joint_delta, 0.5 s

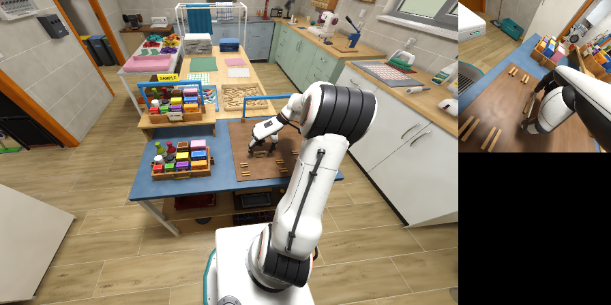R joints 23 26 98 6 92 -153, 537 -85 59, -5 0 -100, 1 100 0, 59, tips 21 11 177, 21 121 178, 9 62 106, -14 57 94, -30 56 85. Torso joints 484. Base. Camera 18 147 686, 64 -7 -76, -11 -99 0

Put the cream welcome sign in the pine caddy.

R500500500500500500492t500506500i500492500m500499500r500500499l500500499 B500500500
